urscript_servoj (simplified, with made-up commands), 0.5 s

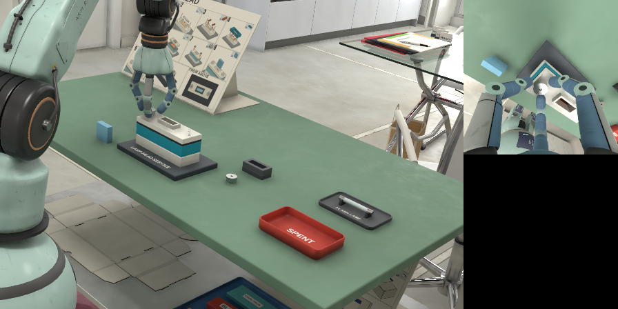R joints -29 32 87 -6 53 112, 469 267 82, 0 0 -100, 18 -98 0, 32, tips 0 -24 146, 21 12 147, -21 12 146. Torso joints 230. Base. Camera -503 -867 629, 68 61 -40, 70 -71 10
servoj([-0.5068, 0.5583, 1.5162, -0.1071, 0.9209, 1.9540])
rq_move(198)
set_thumb([0.000, -0.024, 0.146])
set_index([0.021, 0.012, 0.147])
set_middle([-0.021, 0.012, 0.146])
set_torso([0.230])
set_base([0.000, 0.000, 0.0000])

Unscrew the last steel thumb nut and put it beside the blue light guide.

servoj([-0.5068, 0.5583, 1.5163, -0.1085, 0.9207, 2.4956])
rq_move(224)
set_thumb([0.000, -0.016, 0.146])
set_index([0.013, 0.007, 0.147])
set_middle([-0.017, 0.010, 0.147])
set_base([0.000, 0.000, 0.0001])
